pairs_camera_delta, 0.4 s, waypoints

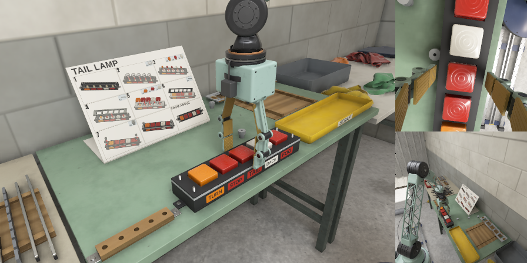R 119 52 719, 5 88 46, 61 34 -71, 102. Base. Camera 444, -5 -88 -46

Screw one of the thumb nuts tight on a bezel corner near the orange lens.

position x=-2 y=-29 z=-14 rotation rx=+0.1 ry=+1.8 rz=+1.0 grip=-4 | base forward=+0 left=+0 turn_left=+0.0
